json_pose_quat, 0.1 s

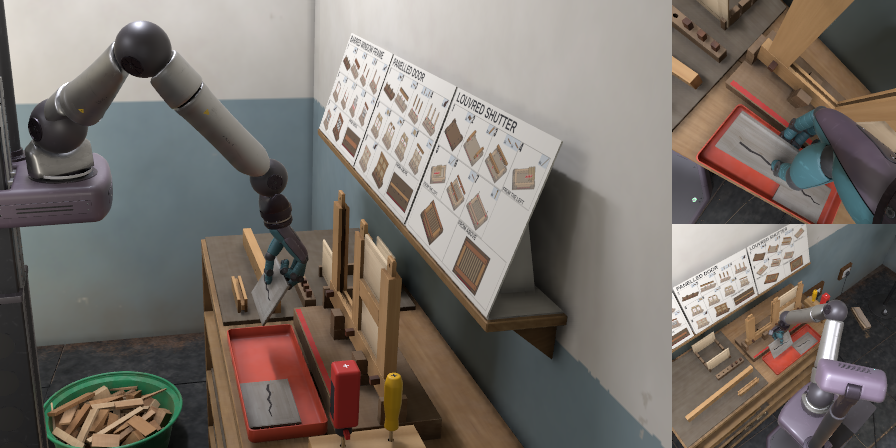R 475 -198 947, -43 2 -90, 90 -2 -43, 9, tips 16 36 124, 22 61 123, 4 61 123, -10 40 66, -21 39 59. Camera 156 -1708 1653, 27 90 -35, 96 -28 3
{"arm": {"position": [0.475, -0.198, 0.947], "rotation": [0.159, -0.697, -0.683, 0.151], "gripper": 0.009, "thumb": [0.016, 0.036, 0.124], "index": [0.022, 0.061, 0.123], "middle": [0.004, 0.061, 0.123], "ring": [-0.010, 0.040, 0.066], "little": [-0.021, 0.039, 0.059]}}

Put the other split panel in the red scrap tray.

{"arm": {"position": [0.460, -0.203, 0.880], "rotation": [0.231, -0.676, -0.667, 0.212], "gripper": 0.000, "thumb": [0.016, 0.051, 0.119], "index": [0.022, 0.053, 0.121], "middle": [0.004, 0.054, 0.120], "ring": [-0.011, 0.040, 0.066]}}
